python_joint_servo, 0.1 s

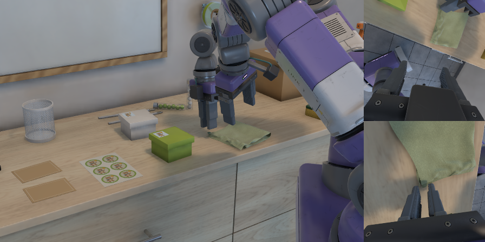R joints 73 47 59 90 -58 73 -48, 389 -456 40, -10 9 -99, -74 66 14, 18. L joints -39 54 25 88 -21 45 40, 295 -296 151, -10 -36 -93, -49 -79 36, 70. Torso joints 226. Camera 208 827 581, 18 -91 -38, -98 -20 1
right.servo_j([1.280, 0.819, 1.033, 1.574, -1.018, 1.277, -0.830])
right.gripper.move(0.018)
left.servo_j([-0.673, 0.943, 0.428, 1.533, -0.361, 0.785, 0.691])
left.gripper.move(0.070)
torso.move(0.226)

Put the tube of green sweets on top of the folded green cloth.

right.servo_j([1.271, 0.803, 1.055, 1.532, -0.996, 1.325, -0.855])
right.gripper.move(0.026)
